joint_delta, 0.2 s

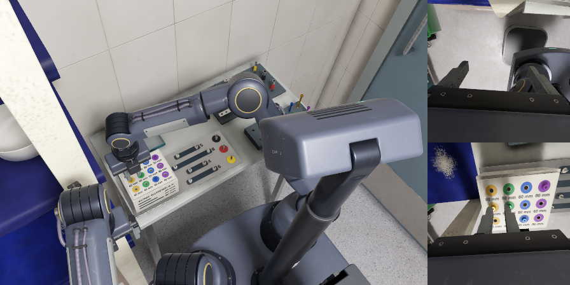R joints -35 60 27 70 -36 75 68, 411 181 980, 0 0 -100, 1 -100 0, 20. L joints -34 -36 -17 120 -29 101 16, 191 313 1123, 0 0 -100, 0 -100 0, 110. Torso joints 515. Base. Camera -126 276 1944, 45 -31 -84, -52 -85 4

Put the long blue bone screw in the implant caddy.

R550432501590506477483500 L500500501500500500500500 B500500500
